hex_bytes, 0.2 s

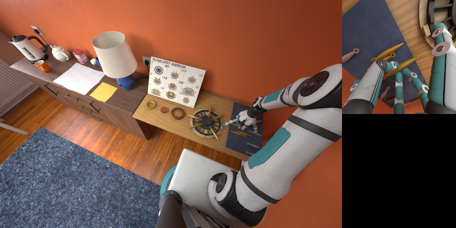R 480 766 356, 0 100 0, 28 0 96, 15, tips 0 -15 147, 102 -33 138, 9 13 147, -9 13 146, -102 -33 138. Base. Camera 830, 0 87 50, 100 0 0

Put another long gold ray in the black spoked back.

A656DF7FB8037FB42EFF0800800800800800800800800800800800800800800800800800800
